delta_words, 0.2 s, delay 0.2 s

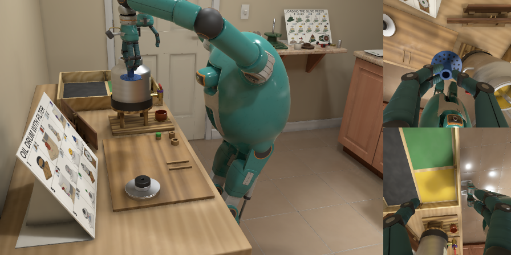R -217 410 1856, 0 100 1, 97 0 22, 108, tips 0 -63 145, 12 62 147, -12 62 146. L -208 370 1316, 0 100 0, -52 0 85, 14, tips 0 16 145, 12 -15 146, -12 -16 146. Base. Camera 683, 2 42 91, 100 -4 0

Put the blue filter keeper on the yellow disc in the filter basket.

R up 1 tipaway 0 open 1t500500500i500501500m500501500 L right 12 up 52 away 76 tipaway 0 close 14t500490496i500508497m500508497
